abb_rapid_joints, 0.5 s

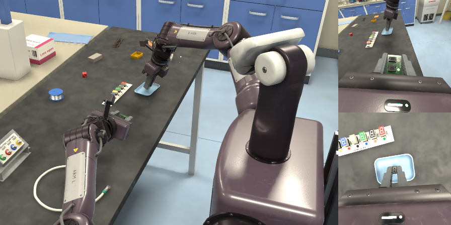R joints -47 120 8 52 -38 37 -72, 534 -706 31, 37 -9 -93, -24 -97 0, 11. L joints 73 -5 -76 67 -32 8 -128, 490 -350 108, 0 -94 -33, -98 7 -20, 34. Torso joints 608. Camera 65 620 801, 23 -81 -54, -95 -30 3
T_ROB_R: MoveAbsJ [-46.8,120.1,8.3,52.3,-38.3,37.5,-71.7], vmax, fine, tool0;
T_ROB_R: g_MoveTo 11.4;
T_ROB_L: MoveAbsJ [73.4,-5.5,-75.7,67.2,-32.5,8.5,-128.4], vmax, fine, tool0;
T_ROB_L: g_MoveTo 33.7;
Set_torso [608.1];

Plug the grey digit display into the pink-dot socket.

T_ROB_R: MoveAbsJ [-21.3,118.5,2.8,70.9,-53.6,26.9,-76.3], vmax, fine, tool0;
T_ROB_R: g_MoveTo 0.0;
T_ROB_L: MoveAbsJ [72.2,-5.4,-74.4,67.5,-32.8,7.8,-125.4], vmax, fine, tool0;
T_ROB_L: g_MoveTo 21.7;
